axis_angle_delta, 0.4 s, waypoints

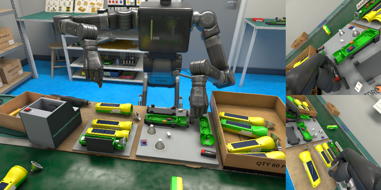R 462 -267 914, 0 0 -100, 91 42 0, 5, tips 15 33 125, 16 61 126, 6 44 74, -10 40 66, -21 39 60. L 483 145 780, 0 1 -100, -100 5 0, 39, tips 15 -10 124, 15 -83 125, 6 -44 74, -10 -40 66, -22 -39 60. Camera 1252 2 1322, -86 -9 -50, -10 99 1

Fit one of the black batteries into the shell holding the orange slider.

right position: 0.0 0.0 0.0; gripper: 0.5; thumb: 0.0 0.0 0.0; index: 0.0 0.0 0.0; middle: 0.0 0.0 0.0; little: 0.0 0.0 0.0
left position: -0.1 -0.1 0.0; gripper: 3.1; thumb: 0.0 -0.6 0.0; index: 0.0 0.8 0.0; middle: 0.0 0.0 0.0; ring: 0.0 0.0 0.0; little: 0.0 0.0 0.0
